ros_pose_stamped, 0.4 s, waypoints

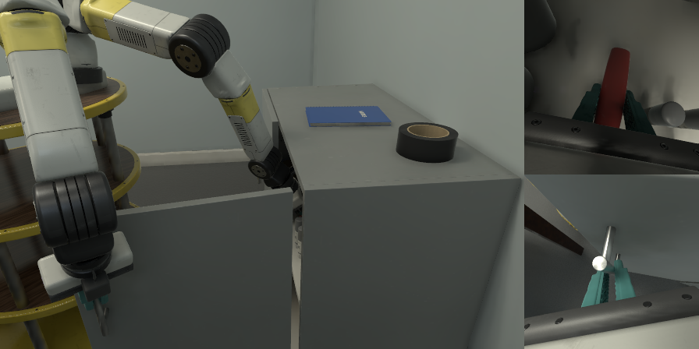R 588 -111 672, -46 11 -88, 23 97 0, 12. L 598 537 491, 38 44 -81, 69 -72 -7, 36. Camera 1101 -267 1114, -60 67 -44, 75 66 -2
right_pose: {position: {x: 0.5876, y: -0.1112, z: 0.6723}, orientation: {x: -0.114, y: -0.964, z: -0.028, w: 0.240}}
right_gripper: {position: 0.0118}
left_pose: {position: {x: 0.5980, y: 0.5372, z: 0.4914}, orientation: {x: -0.888, y: -0.345, z: -0.269, w: 0.142}}
left_gripper: {position: 0.0355}

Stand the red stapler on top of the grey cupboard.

right_pose: {position: {x: 0.5897, y: -0.1082, z: 0.6746}, orientation: {x: -0.116, y: -0.964, z: -0.027, w: 0.237}}
right_gripper: {position: 0.0000}
left_pose: {position: {x: 0.6078, y: 0.5674, z: 0.5359}, orientation: {x: -0.828, y: -0.415, z: -0.304, w: 0.223}}
left_gripper: {position: 0.0258}
